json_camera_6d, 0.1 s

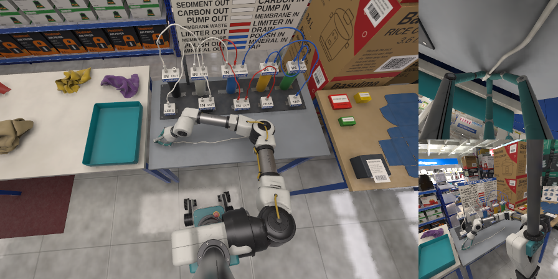R -303 8 1036, -64 22 74, -8 93 -35, 6, tips 0 -13 198, 3 7 196, -5 7 197. Base. Camera 1741, 0 -36 -93
{"arm": {"position": [-0.303, 0.008, 1.036], "rotation": [0.765, 0.283, 0.578, -0.079, 0.933, -0.352], "gripper": 0.006, "thumb": [0.000, -0.013, 0.198], "index": [0.003, 0.007, 0.196], "middle": [-0.005, 0.007, 0.197]}, "base": [0.000, 0.000, 0.000]}

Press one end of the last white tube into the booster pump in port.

{"arm": {"position": [-0.303, 0.006, 1.031], "rotation": [0.771, 0.263, 0.580, -0.070, 0.940, -0.333], "gripper": 0.011, "thumb": [0.000, 0.010, 0.190], "index": [-0.014, -0.010, 0.186], "middle": [0.015, -0.009, 0.186]}, "base": [0.000, 0.000, 0.000]}
